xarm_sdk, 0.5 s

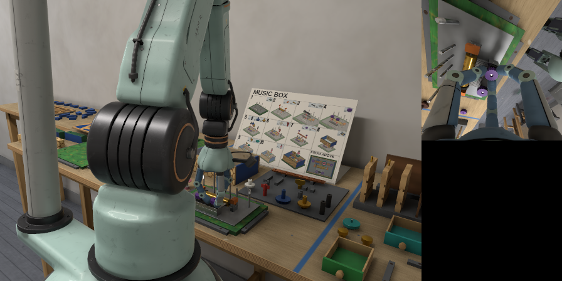R 326 132 60, -1 1 -100, -99 11 1, 21, tips 0 -19 147, 17 9 146, -15 9 147. Base. Camera -289 -337 466, 75 59 -30, 62 -78 1
arm.set_servo_cartesian([326.3, 131.6, 60.5, 179.5, 0.3, -96.2])
arm.set_gripper_position(126)
arm.move_thumb(0.0, -19.2, 146.8)
arm.move_index(16.7, 8.8, 146.5)
arm.move_middle(-14.9, 9.2, 146.7)
base.move(0.0, 0.0, 0.0)

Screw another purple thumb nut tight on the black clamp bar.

arm.set_servo_cartesian([326.5, 131.4, 60.2, 179.4, -0.1, -158.0])
arm.set_gripper_position(22)
arm.move_thumb(0.0, 5.7, 134.1)
arm.move_index(-11.7, -6.8, 127.5)
arm.move_middle(11.9, -8.4, 126.1)
base.move(0.0, 0.1, 0.0)
